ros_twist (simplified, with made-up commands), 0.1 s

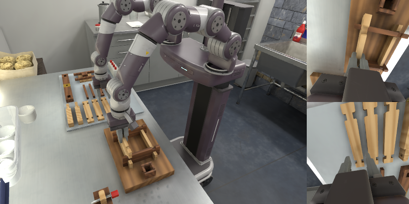R 482 -183 63, 0 0 -100, 100 -9 0, 42. L 531 203 116, 0 0 -100, -100 9 0, 11. Base. Camera 714 712 673, -43 -69 -58, -86 50 4

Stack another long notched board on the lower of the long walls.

right_twist: {linear: {x: -0.002, y: -0.002, z: -0.039}, angular: {x: 0.00, y: 0.00, z: 0.00}}
right_gripper: {position: 0.042}
left_twist: {linear: {x: -0.003, y: -0.004, z: -0.019}, angular: {x: 0.00, y: 0.00, z: 0.00}}
left_gripper: {position: 0.000}
cmd_vel: {linear: {x: 0.000, y: 0.000}, angular: {z: 0.00}}
